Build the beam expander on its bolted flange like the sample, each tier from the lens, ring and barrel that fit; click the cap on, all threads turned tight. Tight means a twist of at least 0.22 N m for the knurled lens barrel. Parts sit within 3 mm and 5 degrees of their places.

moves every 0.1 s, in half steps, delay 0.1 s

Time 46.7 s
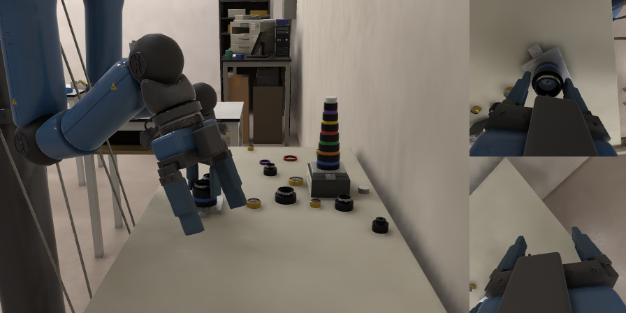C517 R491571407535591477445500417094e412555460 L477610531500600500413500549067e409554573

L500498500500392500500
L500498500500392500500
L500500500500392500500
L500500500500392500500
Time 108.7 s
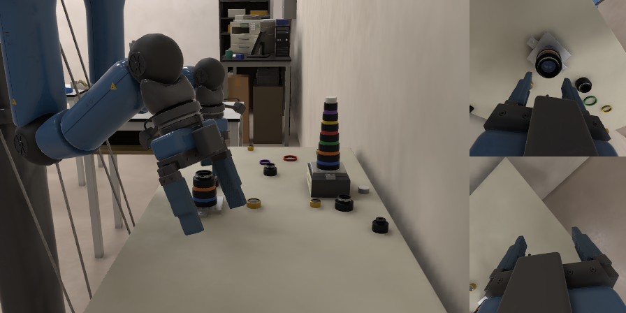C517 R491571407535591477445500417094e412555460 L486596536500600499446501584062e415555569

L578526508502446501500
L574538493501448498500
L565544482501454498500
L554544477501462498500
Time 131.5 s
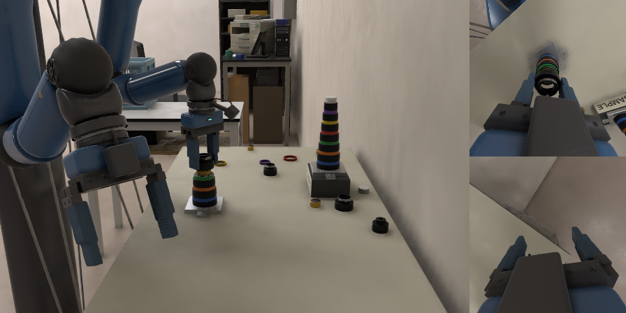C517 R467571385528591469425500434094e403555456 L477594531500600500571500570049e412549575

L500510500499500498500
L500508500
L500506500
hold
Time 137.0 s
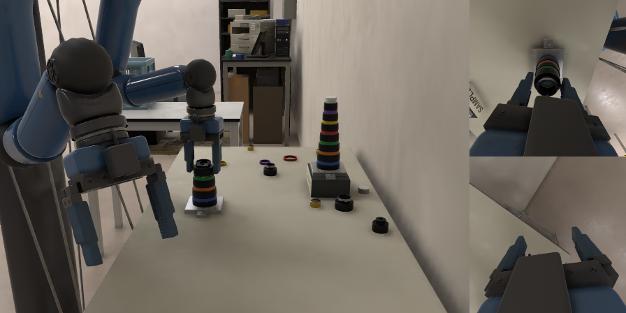C517 R467571385528591469425500434094e403555456 L477597532500600500400500502057e411549575

L500500500500392500500
L500500500500392500500
L500500500500392500500
L500500500500392500500
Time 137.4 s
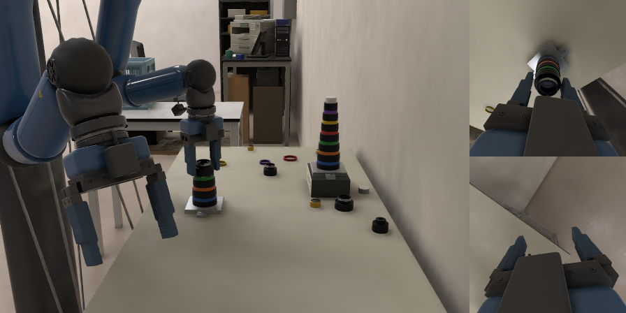C517 R467571385528591469425500434094e403555456 L477597532500600500431500427057e411549575

L500500500500390500500
L500498500500390500500
L500498500498392499500
L500500500498392499500
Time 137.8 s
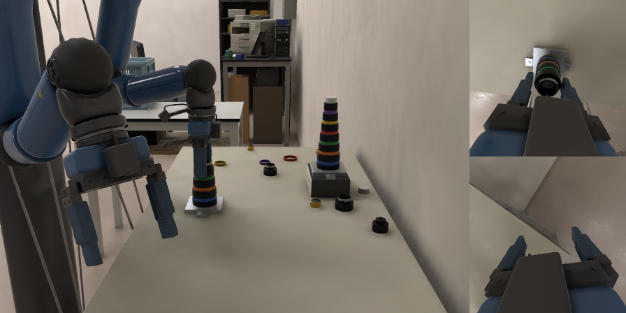C517 R467571385528591469425500434094e403555456 L477597532500600500509500400057e411549575

L500500500500392500500
L500500500500392500500
L500500500500392500500
L500500500500392500500
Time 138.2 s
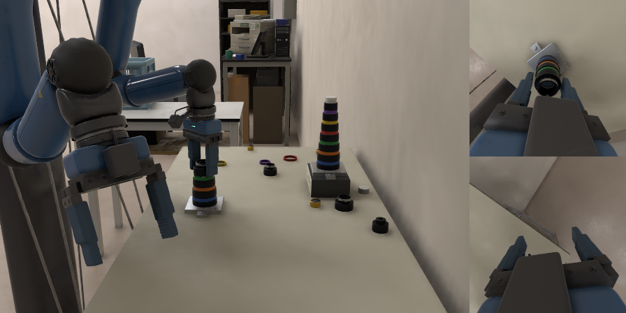C517 R467571385528591469425500434094e403555456 L477597532500600500580500439057e411549575

L500500500500392500500
L500500500500392500500
L500498500501392498500
L500498500501390498500
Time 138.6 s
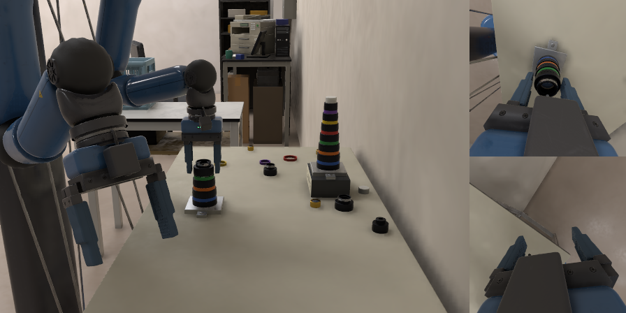C517 R467571385528591469425500434094e403555456 L477597532500600500598500518057e411549575

L498500499500398500500
L500500500500438500500
L500500500500480500500
hold
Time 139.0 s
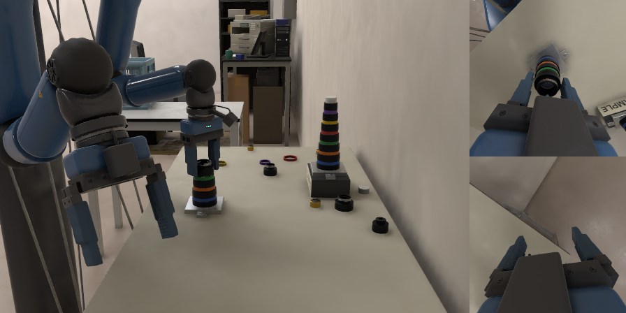C517 R467571385528591469425500434094e403555456 L477597532500600500571500570057e411549575

L500500500500500500484
hold
hold
hold
hold
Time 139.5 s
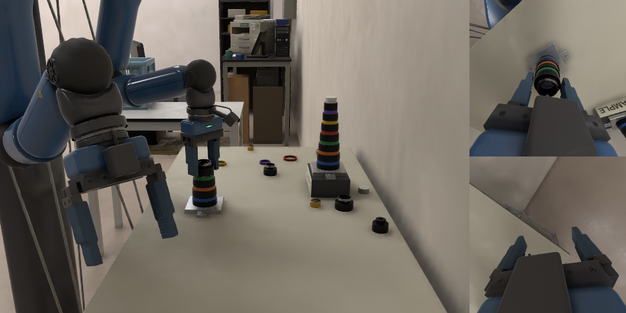C517 R467571385528591469425500434094e403555456 L477597532500600500571500571050e411549575

hold
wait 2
L500500500500546500500
L500500500500594500500
L500498500500608500500
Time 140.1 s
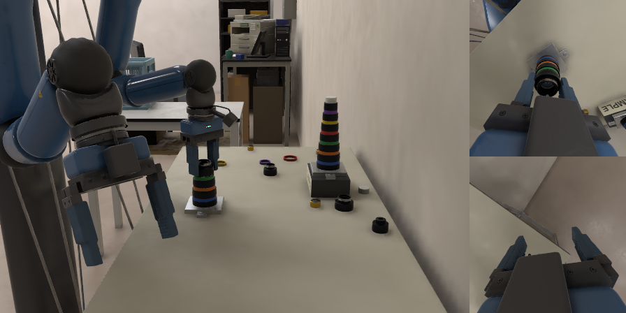C517 R467571385528591469425500434094e403555456 L477597532500600500586500551049e411549575

L500498500500608500500
L500498500500608500500
L498498499500608500500
L498498499500610500500
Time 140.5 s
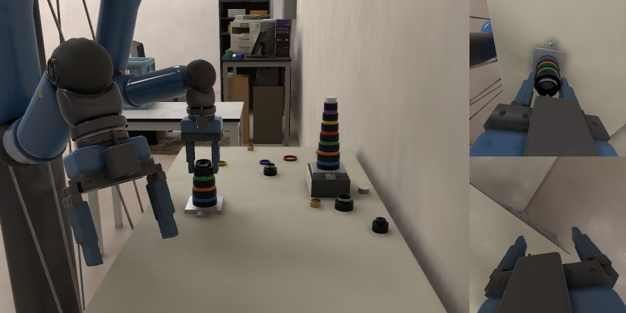C517 R467571385528591469425500434094e403555456 L477597532501600500596499470049e411549575

L498498499500610500500
L498498499502608501500
L498498499502608501500
L498498499502608501500
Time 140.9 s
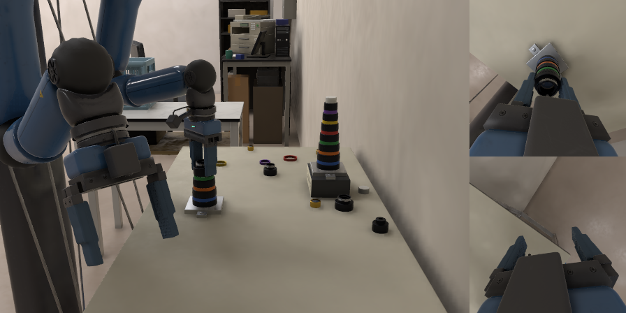C517 R467571385528591469425500434094e403555456 L477597531501600500542500409049e411548575

L498498499501608502500
L498498501501610502500
L498498501502610501500
L498498501502608501500
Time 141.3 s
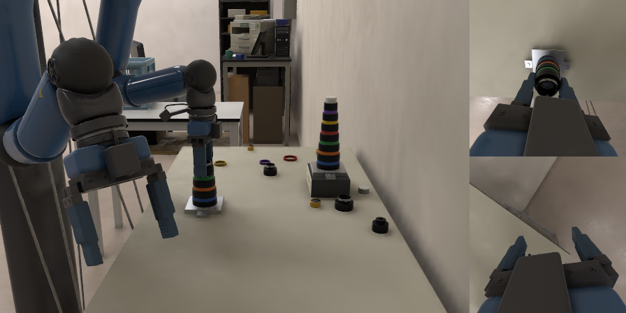C517 R467571385528591469425500434094e403555456 L477597531500600500460500408049e411549575

L498498501502608501500
L498498501500608500500
L498498501500608500500
L498498501501608498500
